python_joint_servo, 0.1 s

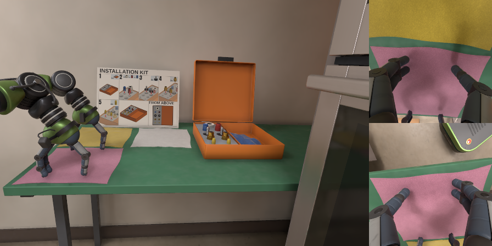R joints -35 20 77 -37 -83 -109, 551 31 26, -1 1 -100, -81 58 2, 85, tips 0 -52 146, 12 50 147, -12 50 147. L joints 0 23 73 24 -64 139, 661 185 25, -1 1 -100, 81 -58 -1, 84, tips 0 51 145, 12 -50 147, -12 -50 147. Torso joints 668. Base. Camera 441 -604 343, 63 72 -27, 76 -65 5
right.servo_j([-0.612, 0.341, 1.345, -0.644, -1.450, -1.905])
right.gripper.move(0.085)
right.move_thumb(0.000, -0.052, 0.146)
right.move_index(0.012, 0.050, 0.147)
right.move_middle(-0.012, 0.050, 0.147)
left.servo_j([0.006, 0.394, 1.266, 0.427, -1.111, 2.432])
left.gripper.move(0.084)
left.move_thumb(0.000, 0.051, 0.145)
left.move_index(0.012, -0.050, 0.147)
left.move_middle(-0.012, -0.050, 0.147)
torso.move(0.668)
base.move(0.000, 0.000, 0.000)

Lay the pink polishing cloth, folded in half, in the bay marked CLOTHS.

right.servo_j([-0.612, 0.340, 1.332, -0.646, -1.438, -1.896])
right.move_thumb(0.000, -0.052, 0.145)
right.move_index(0.012, 0.051, 0.147)
right.move_middle(-0.012, 0.050, 0.146)
left.servo_j([0.005, 0.396, 1.248, 0.425, -1.096, 2.426])
left.gripper.move(0.085)
